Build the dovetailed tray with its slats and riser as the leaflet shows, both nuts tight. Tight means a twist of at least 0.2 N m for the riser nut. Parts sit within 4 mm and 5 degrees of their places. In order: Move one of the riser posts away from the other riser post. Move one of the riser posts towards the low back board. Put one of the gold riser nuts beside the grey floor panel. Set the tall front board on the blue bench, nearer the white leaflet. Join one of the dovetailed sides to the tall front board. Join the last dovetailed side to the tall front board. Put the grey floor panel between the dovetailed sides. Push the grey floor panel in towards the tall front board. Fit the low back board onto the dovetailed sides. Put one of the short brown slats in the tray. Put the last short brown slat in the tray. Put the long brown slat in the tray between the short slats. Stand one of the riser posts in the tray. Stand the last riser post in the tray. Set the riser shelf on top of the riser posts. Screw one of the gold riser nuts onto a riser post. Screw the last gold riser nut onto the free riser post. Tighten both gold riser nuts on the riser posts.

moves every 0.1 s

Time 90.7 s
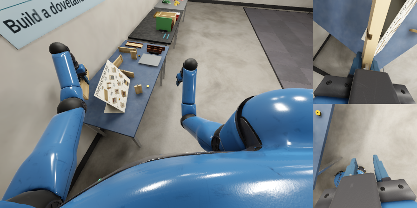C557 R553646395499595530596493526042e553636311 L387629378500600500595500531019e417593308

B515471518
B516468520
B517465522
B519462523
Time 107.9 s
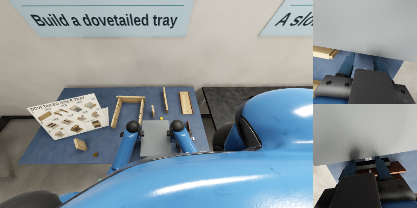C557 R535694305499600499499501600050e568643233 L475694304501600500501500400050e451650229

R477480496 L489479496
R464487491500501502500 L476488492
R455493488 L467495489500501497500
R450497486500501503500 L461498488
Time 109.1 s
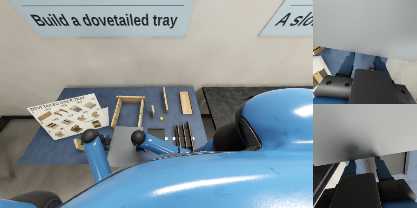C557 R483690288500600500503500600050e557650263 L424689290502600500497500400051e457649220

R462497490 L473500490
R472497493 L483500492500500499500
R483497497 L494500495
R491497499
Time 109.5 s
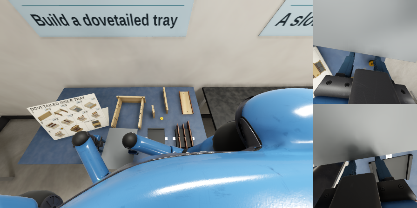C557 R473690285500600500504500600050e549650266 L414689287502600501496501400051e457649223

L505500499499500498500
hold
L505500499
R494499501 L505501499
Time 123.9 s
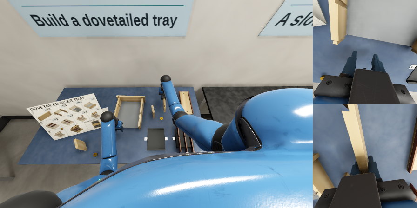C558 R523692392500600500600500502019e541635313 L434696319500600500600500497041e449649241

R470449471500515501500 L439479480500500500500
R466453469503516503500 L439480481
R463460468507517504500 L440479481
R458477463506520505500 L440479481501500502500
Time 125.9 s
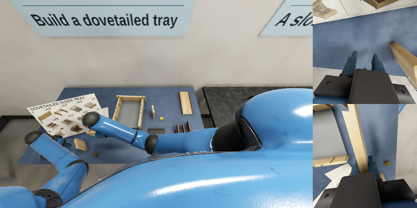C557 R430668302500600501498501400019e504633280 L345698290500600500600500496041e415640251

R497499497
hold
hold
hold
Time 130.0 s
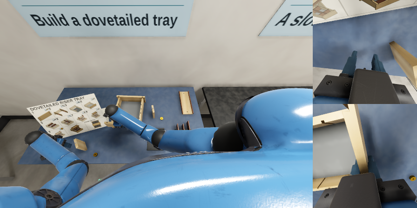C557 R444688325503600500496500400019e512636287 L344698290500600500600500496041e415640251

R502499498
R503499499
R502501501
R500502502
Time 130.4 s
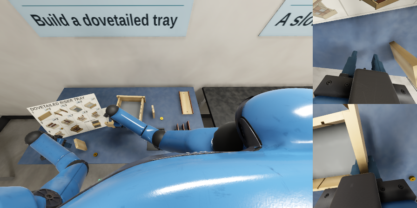C557 R445688325503600500496500400019e513637287 L344698290500600500600500496041e415640251

hold
R500501500
hold
hold
R501500500
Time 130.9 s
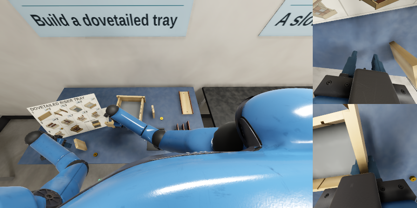C557 R444689326503600500496500400019e513637287 L344698290500600500600500496041e415640251

R501500500500500499500
R502501500
R501502500
R500502500
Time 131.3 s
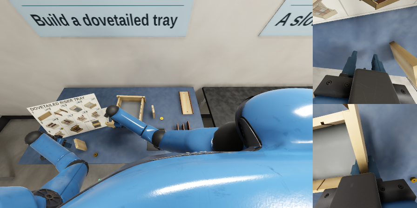C557 R445689326504600500496500400019e513637287 L344698290500600500600500496041e415640251

R500502499
hold
hold
R502501499
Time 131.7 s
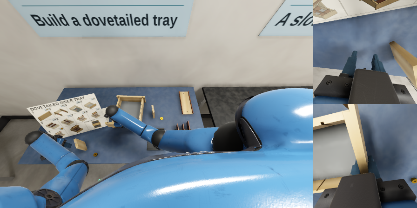C557 R445690326504600501496501400019e512636287 L344698290500600500600500496041e415640251

R503500500
R502500501
R500500502
R498499501
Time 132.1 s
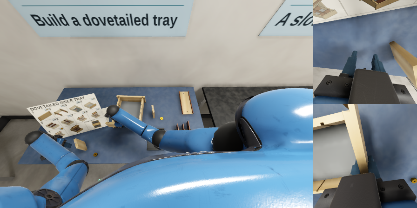C557 R445690326504600500496500400019e513637287 L344698290500600500600500496041e415640251

R497498501
R497499499
R498499498
R500499497
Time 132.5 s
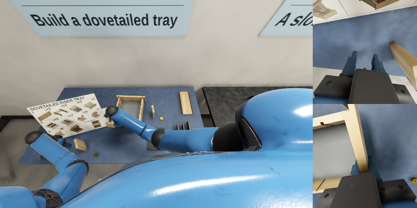C557 R444690326504600500496500400019e512636287 L344698290500600500600500496041e415640251

R501499497
R502499498
R502499499
R501500500
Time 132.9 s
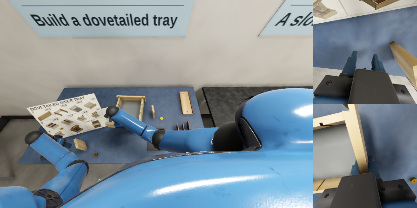C557 R445690325504600500496500400019e513637287 L344698290500600500600500496041e415640251

R500501501
R500501501
hold
hold
R501502500500500502500
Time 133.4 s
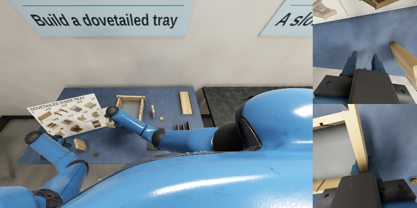C557 R445690326504600500496500400019e513637287 L344698290500600500600500496041e415640251

R501503500500500504500
R501508500501500504500
R500513500
R500518500
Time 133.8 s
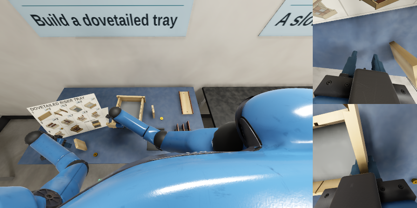C557 R445693326499600501496501400019e515638286 L344698290500600500600500496041e415640251

R500520500
R500520500
R500519500
R501514500
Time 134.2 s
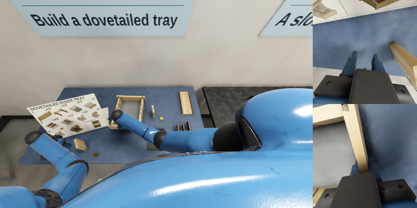C557 R445704326500600501496501400019e515638286 L344698290500600500600500496041e415640251

R501509500
hold
hold
hold
R500499500
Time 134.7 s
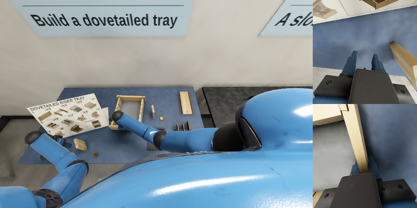C557 R445706326499600501496501400019e515638287 L344698290500600500600500496041e415640251

hold
hold
hold
R500500500500500500523
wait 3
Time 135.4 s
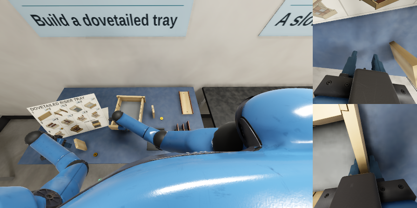C557 R445706326499600501496501400032e515638287 L344698290500600500600500496041e415640251

hold
hold
R500499500 L501499500500500500492
R500490500 L504491499
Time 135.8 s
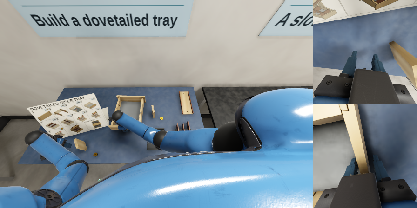C557 R445705326500600501496501400042e515638287 L345697290500600500600500496041e415640251

R501477499500500500490 L507481499
R503463499500498500500 L512467499
R506454499500494500500 L518456499
R521465499500478500500 L524453498502500503500
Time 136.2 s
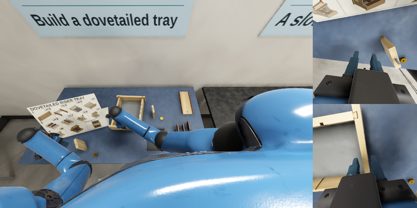C557 R447689326499600501505501400032e516639286 L351682289498600501600502497033e418641250

R540484499500459500500 L530456499504500507500
R550496498499450499500 L541472498505500507500
R553500498500447499500 L553491497504500504500
R552502498500447499500 L557504497502500501500
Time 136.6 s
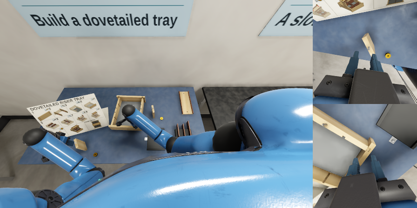C557 R466686325499600500565501424032e531645280 L367672289490599507599511497033e433647243

R550502498500449499500 L556510496501500499500
R548503498500450499500 L549519496498500495500
R547503498500451499500 L541528496495500492500
R546503498500452499500 L531529496494500492500
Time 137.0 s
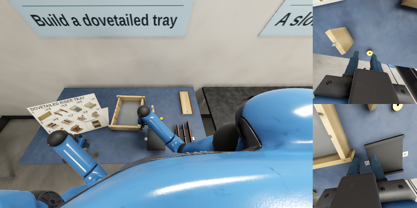C557 R490687324499600500600501501032e545649273 L391681287497600503600503497033e447650235

R545504499500453499500 L521523497496500495500
R540505499500458500500 L513514499
R530504499500468500500 L506506499
R519502499501480499500 L501501500500500499500
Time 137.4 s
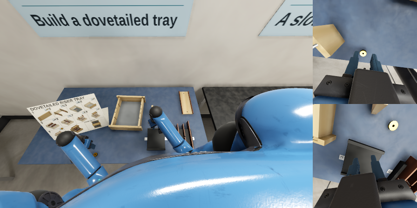C557 R505689324499600499584501554032e554650264 L395687286499600501600501497033e450650232

R508501499
L499500500
hold
hold
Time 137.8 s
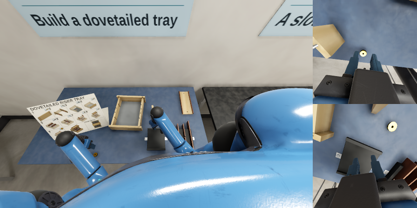C557 R507689324500600500582500557032e556650263 L395687286500600501600500497033e451650232

hold
L501499500
R501500501
R501500501
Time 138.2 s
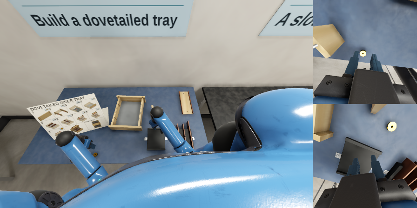C557 R507689324500600500582500557032e555650263 L395687286500600501600500497033e450650232

hold
hold
B500500497
B499500489
B497500476
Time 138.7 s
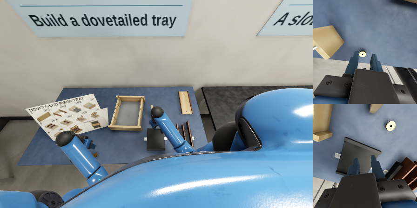C557 R507689324500600500582500557032e556650263 L396687286500600501600500497033e451650232

B495501463
B493501452
R501499499 B492501443
B491501435
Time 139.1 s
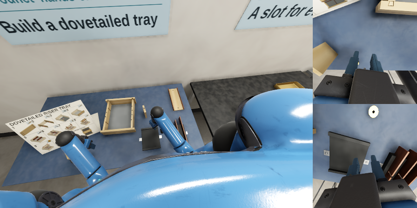C557 R507689324500600500582500557032e555650263 L396687286500600501600500497033e450650232

B491502430
B491502427
L500500500 B491502427
B491502430
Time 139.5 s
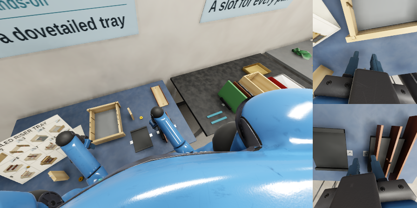C557 R507689324500600500582500557032e555650263 L396687286500600501600500497033e450650232

B491501436
B492501443
B494501452
B496501464
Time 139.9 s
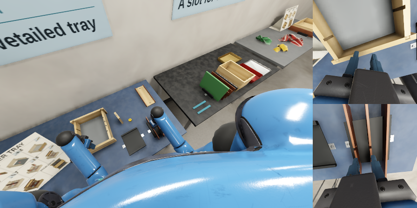C557 R507689324500600500582500557032e556650262 L395687286500600501600500497033e450650233

B497500477
B499500490
hold
hold
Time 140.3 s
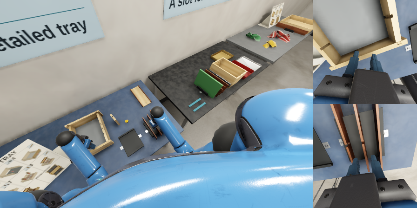C557 R507689324500600500582500557032e555650263 L395687286500600501600500497033e450650232

hold
hold
R510497505 L511499504500498500500
R521495512 L524498509500495500500
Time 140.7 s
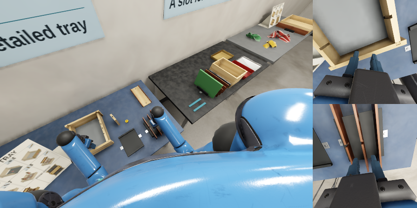C557 R509689325500600500582500557032e556650263 L398687287500600501600500498033e451650232

R531493518 L538497515500493500500
R538491522 L549497520500491500500
R541490524501501500500 L554496522500490500500
R541490525502501500500 L556496522501489499500
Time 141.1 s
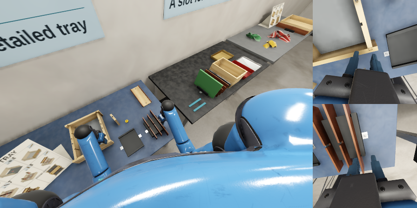C557 R524685334499600500582501557032e554650263 L417685295499600500599501511033e453650228

R540490525503500500500 L557496523501489499500
R538490524503500500500 L557497523501489499500
R531492519503500499500 L557496524502489499500
R522494514 L557496524502489499500
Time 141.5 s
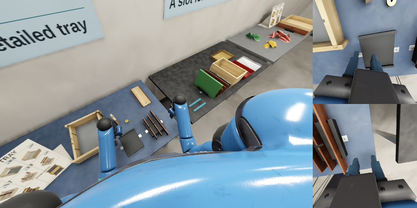C557 R540681344498600504582499557032e554650267 L443684305499600502596501528033e452650229

R511497507 L557496523501489498500
R503499502 L557496523501489498500
L557496524501489498500
R500500500501500500500 L557496523500489498500
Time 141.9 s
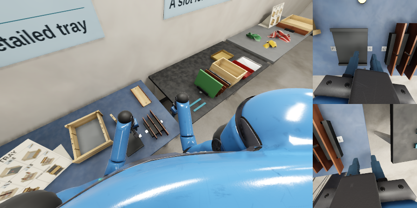C557 R543680346499600505582498557032e553650269 L468682316500600503590499544033e453649240

R500500500 L555496522499490499500
L550496520499491499500
L539497516499493499500
L525497511499495500500
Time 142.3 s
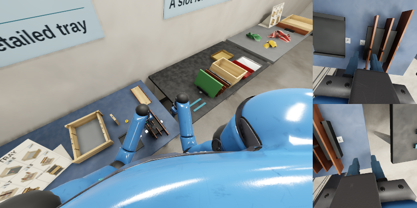C557 R543681346499600505582498557032e553650268 L489681324500600501583500556033e460647253

L512498505
hold
L500500500
hold
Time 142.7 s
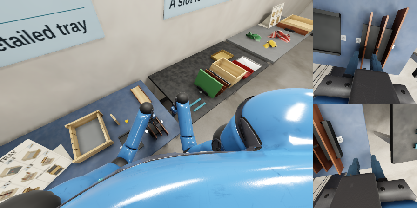C557 R543681346499600505582498557032e554650268 L492680325499600501582500557033e462646255

hold
hold
L499500501
hold
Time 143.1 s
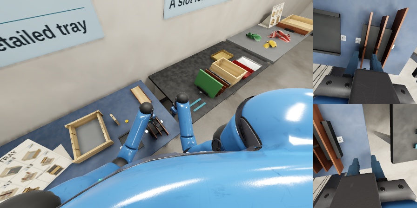C557 R543681346499600505582498557032e553650268 L492680326499600501582500557033e462646255

hold
hold
L500513500500499500500
L501526500
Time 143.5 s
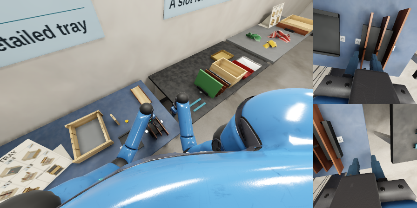C557 R543681346499600505582498557032e554650268 L492685326499600500581500558033e462646255

L500535500
L500537500
L500533500
L500525500
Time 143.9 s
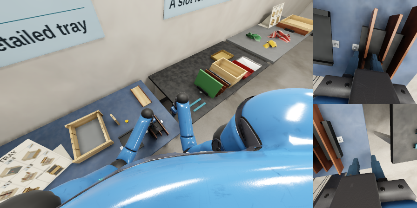C557 R543681346499600505582498557032e554650268 L492700326499600500581500558033e461647253

L500513500
L500504499
hold
L500499500500500500468
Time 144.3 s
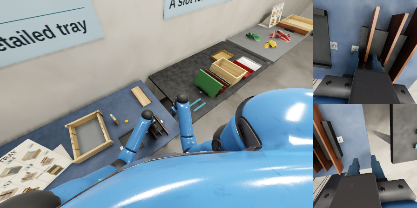C557 R543681346499600505582498557032e553650268 L492702326499600500581500558033e461647252

hold
hold
hold
hold
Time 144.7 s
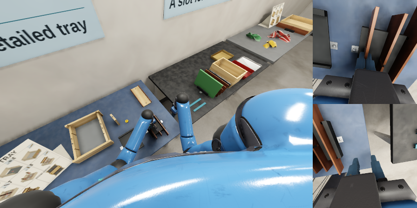C557 R543681346499600505582498557032e554650268 L492702326499600500581500558006e461647252

hold
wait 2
L500489500
R498500499 L500477500
R489500496 L500468500
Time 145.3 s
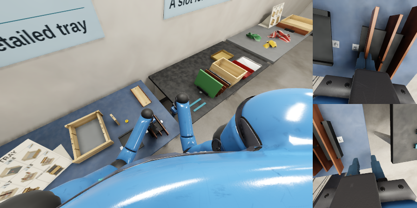C557 R543681346499600505582498557032e554650268 L492697326500600501581500558005e461647253

R478499493 L497462500500499500500
R466499489 L482461500502493499500
R457500486 L465464501504486498500
R453500485500500501500 L450471501506481498500
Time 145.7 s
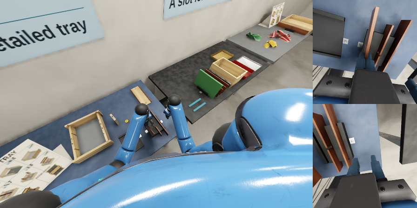C558 R531681342499600505582498557032e553650267 L487682326501600503577497564005e458647252

R452499485 L440478502507477498500
R452499485499500502500 L436481502508476498500
R455500486 L436481502508476499500
R465500489 L435484501506475500500
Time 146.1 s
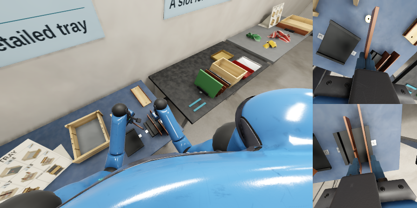C557 R508681334498600505582499557032e551650269 L457671327501599517546485587005e453649246

R476500492499500501500 L434489501504475500500
R488500496 L433495500502475500500
R496500499 L433499500500474500500
L433501500498474500500
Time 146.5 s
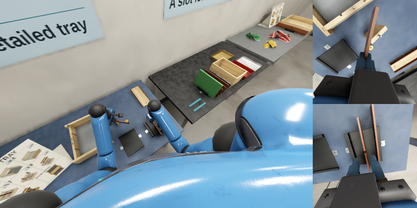C557 R502681332497600504583500556032e549650271 L428668327495598519510481598005e448648248

L432501499498475499500
L432502499497475498500
L433502499497474498500
L436501498496475498500
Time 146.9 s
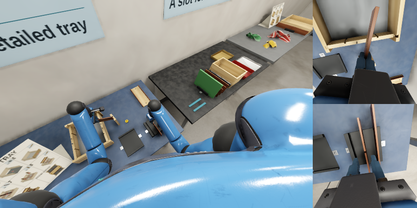C557 R501681332497600504582500557032e549650270 L398668326493599512471486595005e438645256

L440501498496477497500
L454501498496482497500
L469501499497488498500
L485500500
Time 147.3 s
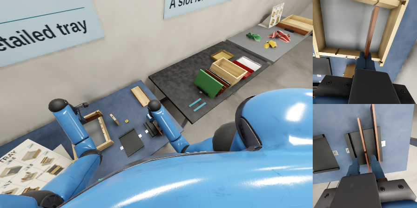C557 R502681332497600504582500557032e550650270 L378669325495600505446493584005e427640264

L496499499
hold
L500500500500499500500
hold
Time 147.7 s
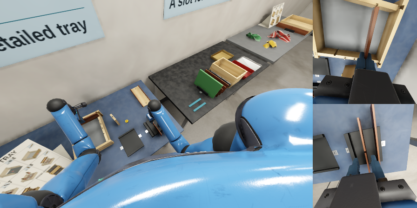C557 R501681332497600504582500557032e549650271 L377669325495600505445493583005e425640264

hold
R500512501498500499500
R500526501497499498500
R500534500
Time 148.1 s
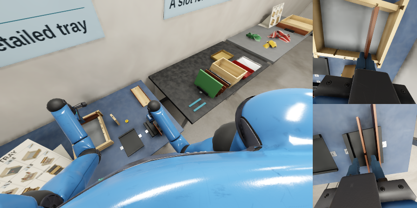C557 R502685333498600502582500557032e549650271 L377669325495600505445493583005e426640264

R501537500499500499500
R501533499499500499500
R500525499
R500513500
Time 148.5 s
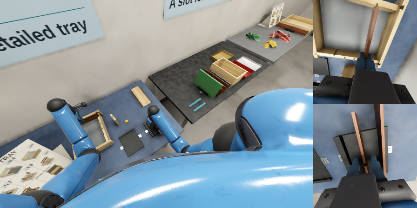C557 R501701332500600500582500557032e550650269 L377669325495600505445493583005e426640264

R500504500
hold
R500499499500500500468
R500499500
hold
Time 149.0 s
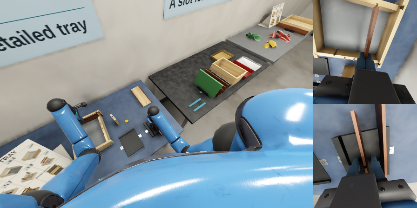C557 R501702332500600500582500557032e550650269 L377669325495600505445493583005e426640264

hold
hold
hold
hold
